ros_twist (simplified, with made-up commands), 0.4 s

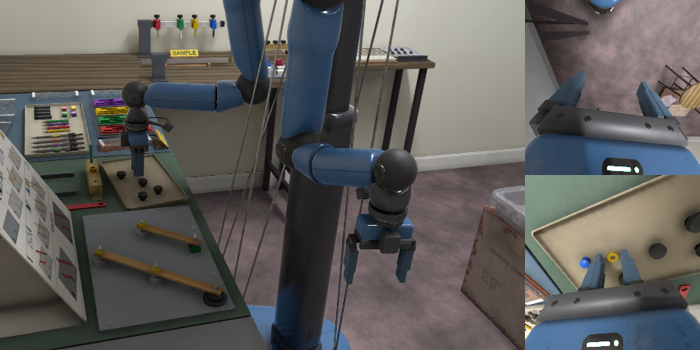R 293 -302 823, 0 0 -100, 16 99 0, 31. L 80 498 938, 0 0 -100, -94 34 0, 94. Base. Camera 754 1192 1604, -45 -77 -45, -88 47 7

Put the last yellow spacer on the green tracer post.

right_twist: {linear: {x: 0.000, y: 0.000, z: -0.015}, angular: {x: 0.00, y: 0.00, z: 0.00}}
right_gripper: {position: 0.031}
left_twist: {linear: {x: 0.000, y: 0.000, z: 0.000}, angular: {x: 0.00, y: 0.00, z: 0.00}}
left_gripper: {position: 0.094}
cmd_vel: {linear: {x: 0.000, y: 0.000}, angular: {z: 0.000}}
